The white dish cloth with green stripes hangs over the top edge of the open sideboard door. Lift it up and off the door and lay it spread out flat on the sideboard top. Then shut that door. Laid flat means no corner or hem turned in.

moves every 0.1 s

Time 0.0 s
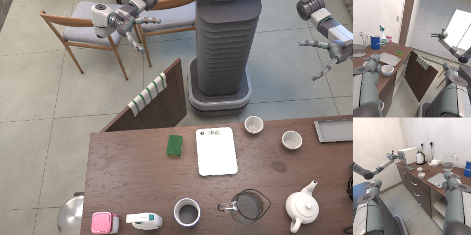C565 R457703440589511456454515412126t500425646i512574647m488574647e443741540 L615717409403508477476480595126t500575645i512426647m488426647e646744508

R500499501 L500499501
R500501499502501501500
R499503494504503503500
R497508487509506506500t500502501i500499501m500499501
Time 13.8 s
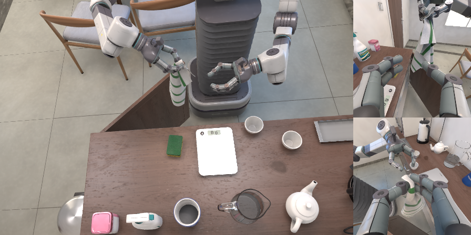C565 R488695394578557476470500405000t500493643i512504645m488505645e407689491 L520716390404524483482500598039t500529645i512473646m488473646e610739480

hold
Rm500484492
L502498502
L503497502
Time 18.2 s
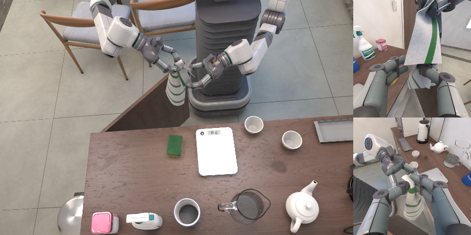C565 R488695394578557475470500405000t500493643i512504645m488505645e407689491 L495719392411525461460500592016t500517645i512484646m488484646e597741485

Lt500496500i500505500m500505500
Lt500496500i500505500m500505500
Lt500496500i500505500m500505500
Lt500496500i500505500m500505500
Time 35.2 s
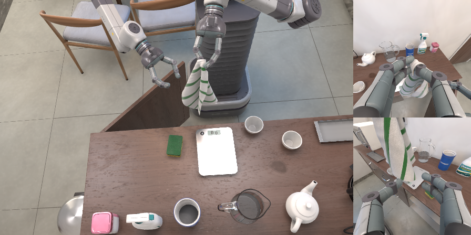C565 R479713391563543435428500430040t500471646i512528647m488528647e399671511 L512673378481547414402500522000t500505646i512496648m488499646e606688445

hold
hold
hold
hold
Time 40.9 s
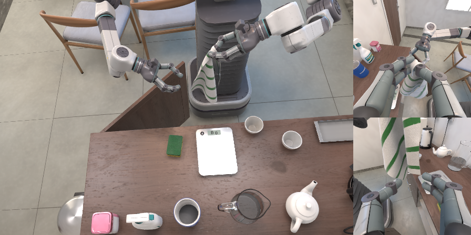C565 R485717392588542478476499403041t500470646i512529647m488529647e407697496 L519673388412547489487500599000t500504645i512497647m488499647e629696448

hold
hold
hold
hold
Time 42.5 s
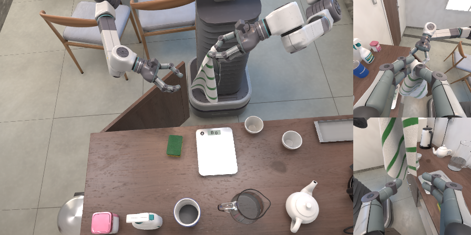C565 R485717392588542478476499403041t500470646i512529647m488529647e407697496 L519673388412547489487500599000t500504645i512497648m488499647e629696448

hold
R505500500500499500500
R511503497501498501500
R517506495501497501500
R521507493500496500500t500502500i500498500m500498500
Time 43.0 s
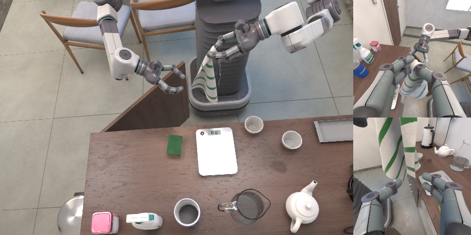C565 R487719390588543480478500402041t500470646i512529647m488529647e410699492 L519673388412547489487500599000t500504645i512497648m488499647e629696448

R521508494500497500500t500504499i500497499m500497499
R520507496t500502500i500498500m500497500
R518507498t500503499i500497499m500497499
R515505500t500508498i500493499m500493499
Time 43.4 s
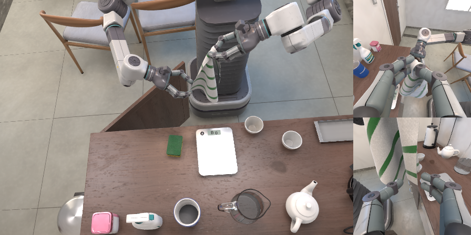C565 R496723387589542483482500402036t500473645i512526646m488526647e414704487 L519673388412547489487499599000t500504645i512497648m488499647e629696448

R511503500t500501500i500499500m500499500
R508502500t500505499i500496499m500495499e503500495
Rt500499502i500500501m500499501
R502498501t500502501i500497501m500496501
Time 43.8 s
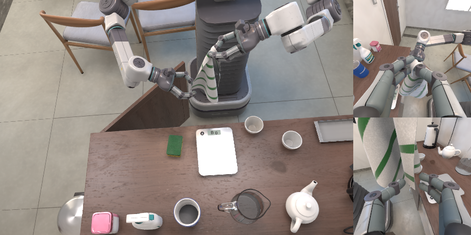C565 R499725387589542483481500402027t500478644i512522646m488521646e415704485 L519673388412547489487500599000t500504645i512497648m488499647e629696448

Rt500502501i500497501m500497501
Rt500505500i500495500m500495500
Rt500505500i500495500m500494500
Rt500505500i500495500m500494500
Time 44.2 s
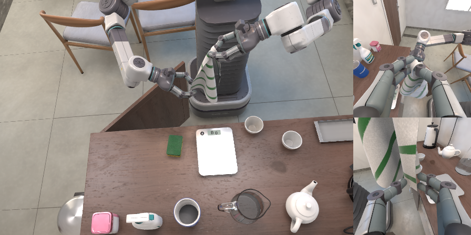C565 R500725387589542483481500402019t500481645i512518647m488517647e415704485 L519673388412547489487500599000t500504645i512497648m488499647e629696448

Rt500505500i500495500m500495500
Rt500505500i500495500m500494500
Rt500505500i500495500m500494500
Rt500505500i500495500m500494500
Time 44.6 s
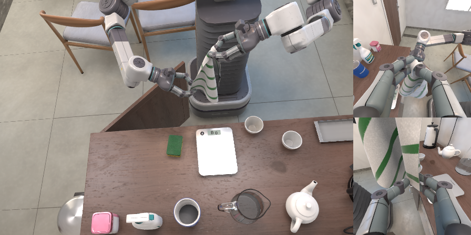C565 R500725387589542483481500402006t500487645i512512647m488510647e415704485 L519673388412547489487499599000t500504645i512497648m488499647e629696448

Rt500505500i500495500m500494500
Rt500505500i500495500m500494500
Rt500505500i500495500m500494500
Rt500505500i500494500m500495499
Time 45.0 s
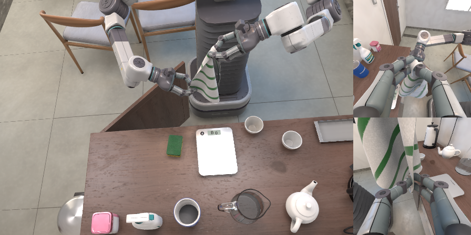C565 R500725387589542483481500402000t500492646i512507647m488505648e415704485 L519673388412547489487500599000t500504645i512497648m488499647e629696448

Rt500506500i500494500
Rt500504498i500497498m500494497
Rt500514493i500489495m500487494
Rt500523487i500482491m500480490
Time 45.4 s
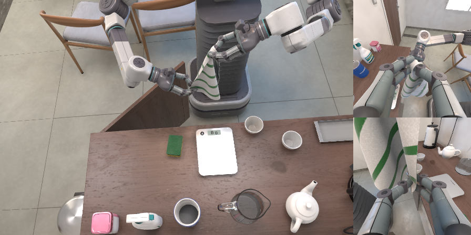C565 R500725387589542483481500402000t500494646i512505647m488504648e415704485 L519673388412547489487500599000t500504645i512497648m488499647e629696448

Rt500526484i500479489m500478488
hold
hold
hold
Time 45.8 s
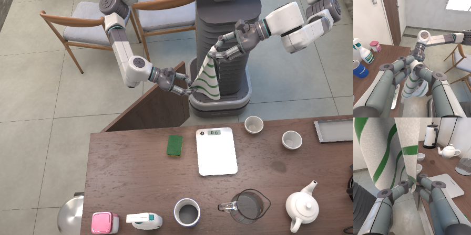C565 R500725387589542483481500402000t500495646i512504647m488502647e415704485 L519673388412547489487500599000t500504645i512497648m488499647e629696448

hold
hold
hold
hold
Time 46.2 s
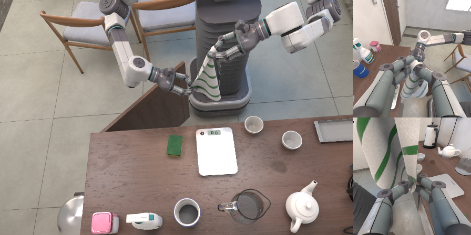C565 R500725387589542483481500402000t500495646i512504647m488502647e415704485 L519673388412547489487500599000t500504645i512497648m488499647e629696448

hold
hold
hold
hold
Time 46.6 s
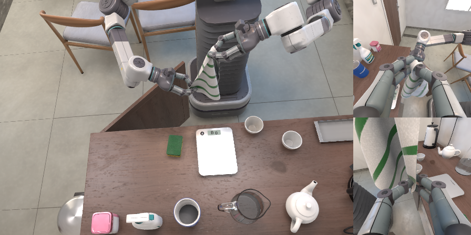C565 R500725387589542483481500402000t500495646i512504647m488502647e415704485 L519673388412547489487500599000t500504645i512497648m488499647e629696448

hold
hold
hold
hold
R497497501 L499499502500499500500
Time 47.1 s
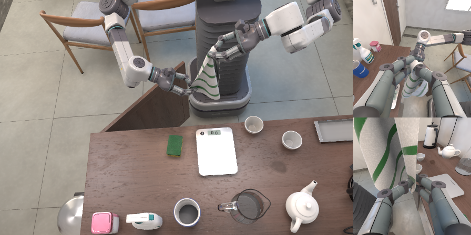C565 R500725387589542483481500402000t500495646i512504647m488502647e415704485 L519673388412547489487499599000t500504645i512497648m488499647e629696448

R493495501500502500500 L497499502500497500500
R487492501500503501500 L493500503500495499500
R483490501500504501500 L490502503500493499500
R477487499501506501500 L487503504500491500500
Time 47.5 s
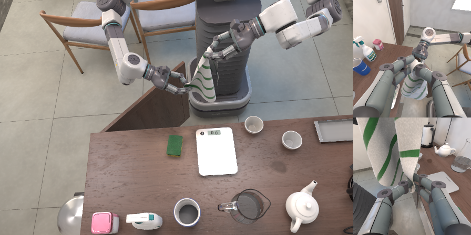C565 R493722387588543479477500403000t500495646i512504647m488502647e413702488 L515674389414548482479499598000t500504645i512497648m488499647e629695448

R472485498501508501500 L484504505500489500500
R466482498501509502500 L481505505500487499500
R461480498501510502500 L478506505500485499500
R458478498501511502500 L475506506501483499500
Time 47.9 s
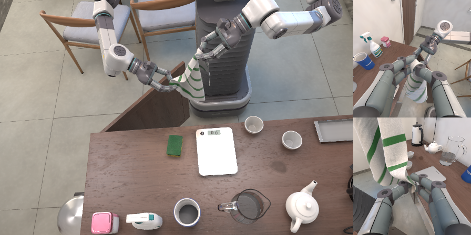C565 R478715385583546468463502407000t500495646i512504647m488502647e407694495 L506677390420549465460500592000t500504645i512497647m488499646e628694447

R456478498501512502500 L474507506501483500500
R457477498501512502500 L474507506501483500500
R457477497501511502500 L474507505501483499500e474492494
R458478497501511502500 L475506505501483499500
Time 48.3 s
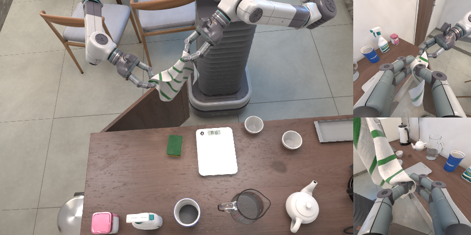C565 R459706384575549456449502414000t500495646i512504647m488502647e402683503 L495681391431550448439499579000t500504645i512497647m488499646e620690445

R456477497500512502500 L474507505501482499500
R456478498501512503500 L474507505500482499500
R457477498501511502500 L474506505500483499500
R458478498501511502500 L475507505501483499500e460483498
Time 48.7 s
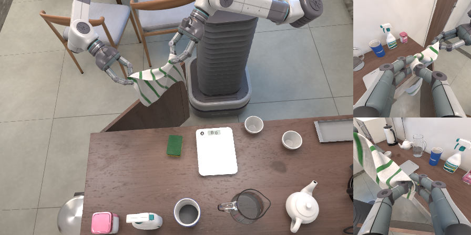C565 R440698383566551445435501424000t500495646i512504647m488502647e399672509 L484684393447551433421500562000t500504645i512497648m488500646e606686444

R460479498501511502500 L476507505501483499500e461476499
R465481499501510502500 L479505505500485499500e465473501
R468482499500509502500 L481504505500487499500e467473503
R476486500500507502500 L486503503501490500500e472478504
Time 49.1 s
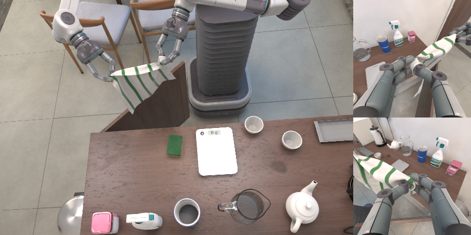C565 R425691382556554437425500434000t500495646i512504647m488501647e399664513 L475687394463552423410501544000t500504645i512497647m488500646e592675445

R481489499500506501500 L489503503501492500500e475485505
R487491500500504501500 L493501502500494500500e481489505
R491494501 L495501502500496500500e486490504
R496496502500501500500
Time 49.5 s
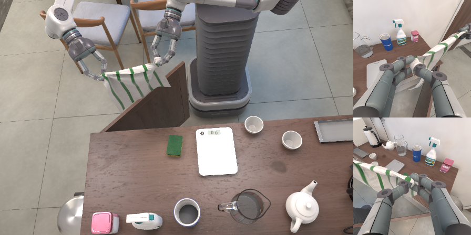C565 R419688382553555435422500437000t500495646i512504647m488501647e399661514 L472688395469552421407500537000t500504645i512497647m488500646e585670447

R500498502500501500500
hold
hold
hold
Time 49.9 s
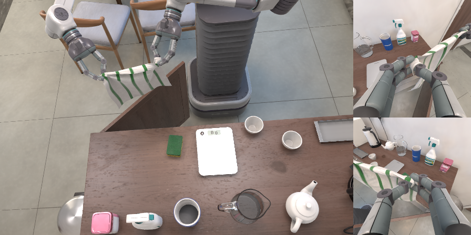C565 R419688382552555434422500438000t500495646i512504647m488501647e399661514 L472688395468552421407500537000t500504645i512497647m488500646e585669447

hold
hold
hold
hold
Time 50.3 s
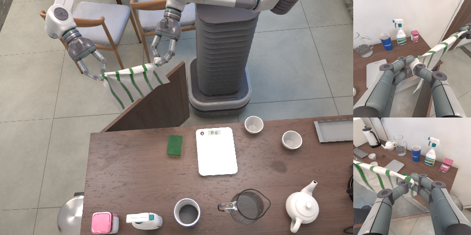C565 R419688382552555434422500438000t500495646i512504647m488501647e399661514 L472688395468553421407500537000t500504645i512497648m488500646e585669447

hold
hold
hold
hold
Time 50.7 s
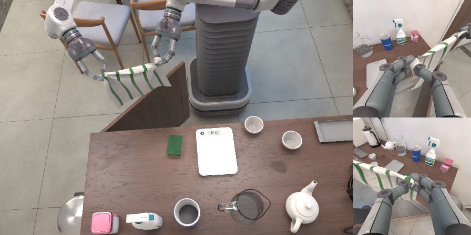C565 R419688382552555434422500438000t500495646i512504647m488501647e399661514 L472688395468553421407500537000t500504645i512497648m488500646e585669447

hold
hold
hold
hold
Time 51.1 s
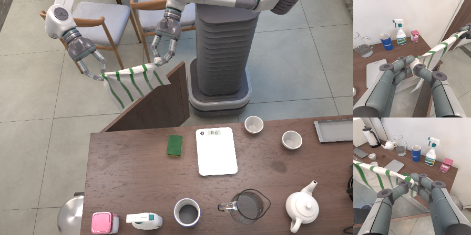C565 R419688382552555434422500438000t500495646i512504647m488501647e399661514 L472688395468553421407500537000t500504645i512497647m488500646e585669447

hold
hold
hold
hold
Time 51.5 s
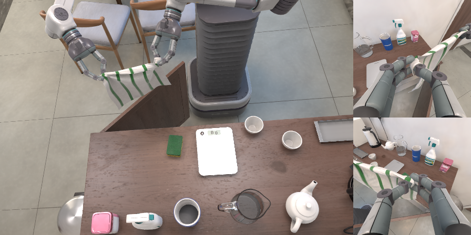C565 R419688382552555434422500438000t500495646i512504647m488501647e399661514 L472688395468553421407500537000t500504645i512497647m488500646e585669447

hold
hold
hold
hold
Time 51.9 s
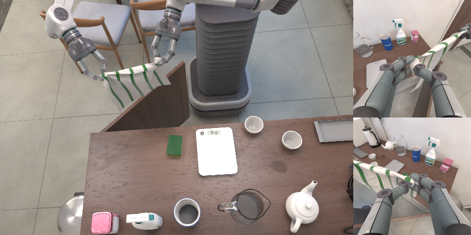C565 R419688382552555434422500438000t500495646i512504647m488501647e399661514 L472688395468553421407500537000t500504645i512497647m488500646e585669447

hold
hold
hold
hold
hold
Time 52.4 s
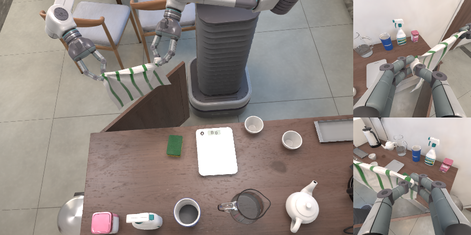C565 R419688382552555434422500438000t500495646i512504647m488501647e399661514 L472688395468553421407500537000t500504645i512497648m488500646e585669447

R502501502e500509496 L501501501
R502506502e500512497 L501505501e496507500
R502511501e500514497 L501511501e496512498
R501514501e501513497 L501515501e497517497
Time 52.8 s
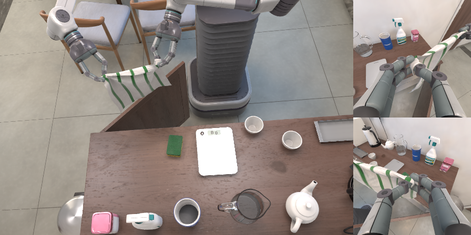C565 R419691382552554434422500438000t500495646i512504647m488501647e399664514 L472691395468553421407500537000t500504645i512497647m488500646e585672446

R501520501501500500500e501515497 L502520501501500500500e497522496
R501521501e501514498 L502522501e497523495
R501524502e501516498 L502524501e497525494
R501524502e501517498 L501523501e497526494
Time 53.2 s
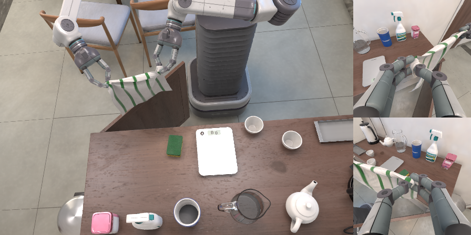C565 R419702381552555435422501438000t500495646i512504647m488501647e399669514 L472702394469554422407500537000t500504645i512497648m488500646e585682444

R501519502e501516498 L501519501e497524494
R501518502e501516497 L501518502e497523494
R501520502e501517497 L502520502e497525494
R501519501e501516496 L501519501e497523494
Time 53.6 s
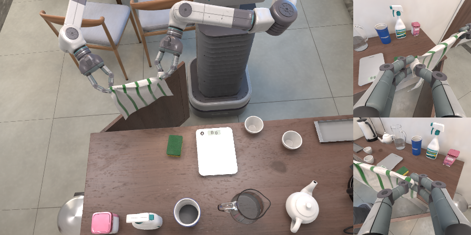C565 R419711381552555435422501438000t500495646i512504647m488501647e400675514 L472711394469553422407500537000t500504645i512497648m488500646e585692441

R501516501500500500500e501515496 L501517500e497521494
R501518502e501516496 L501518501e497522493
R501517502e502517497 L502518502e497523493
R502520502e502518496 L502520502e497525492
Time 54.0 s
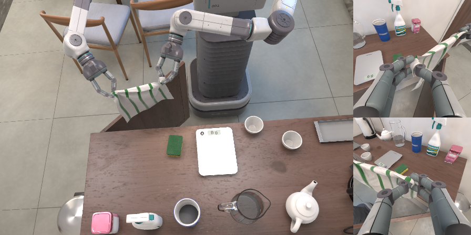C565 R419718381552555435422501438000t500495646i512504647m488501647e400680514 L472718394468553422407500537000t500504645i512497648m488500646e585702438

R501519501e502518496 L501519501e496525492
R501522501e502519495 L501521501e496527492
R500518501500500500500e502518496 L501519501e496525492
R501517502e502518496 L501517501e496524492
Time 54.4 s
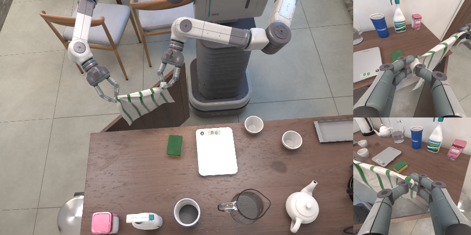C565 R419729381552555435422501438000t500495646i512504647m488501647e401687513 L472729394468553422407500537000t500504645i512497648m488500646e584712434

R501519502e502519496 L502519501e496526492
R501519502e502519495 L502519501e496526492
R501517501e503518496 L501517501500500500500e496524492
R501517501e503518495 L501517502e496524491
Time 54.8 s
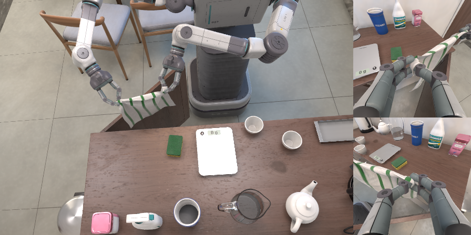C565 R419737381552555435422501438000t500495646i512504647m488501647e403693513 L472737394469553422407500537000t500504645i512497648m488500646e583722430

R501518502e503520495 L501519502e496526491
R501518502e503520496 L501518501e496526491
R501517501e503519496 L501517502e496525491
R501518502e504520495 L501517502e495525491
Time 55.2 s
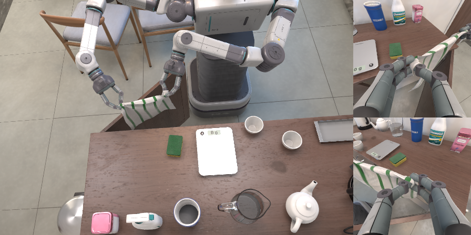C565 R419746381552555435422501438000t500495646i512504647m488501647e405700513 L472745394468553422407500537000t500504645i512497648m488500646e582733426

R501517502e504521496 L501518502e495527490
R501516502e504522496 L501517502e495527490
R501516503e505523497 L501516503e495528490
R500512502499500500500e505523497 L501512502e494526490
